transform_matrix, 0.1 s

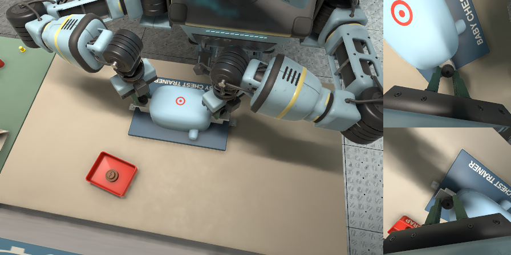R 350 -247 76, 0 -1 -100, -71 70 -1, 28. L 361 -6 76, 1 0 -100, -71 70 0, 28. Base. Camera 692 -25 741, -37 -8 -92, -17 99 -2
right matrix: -0.705 -0.709 0.002 0.350 -0.709 0.705 -0.009 -0.247 0.005 -0.008 -1.000 0.076; gripper: 0.028
left matrix: -0.701 -0.713 0.007 0.361 -0.713 0.701 0.002 -0.006 -0.006 -0.004 -1.000 0.076; gripper: 0.028
base: 0.000 0.000 0.000

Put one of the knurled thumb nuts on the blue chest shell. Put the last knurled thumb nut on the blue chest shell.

right matrix: -0.700 -0.714 0.006 0.350 -0.714 0.700 -0.003 -0.248 -0.002 -0.007 -1.000 0.075; gripper: 0.019
left matrix: -0.697 -0.717 0.007 0.361 -0.717 0.697 0.011 -0.006 -0.012 0.002 -1.000 0.075; gripper: 0.019
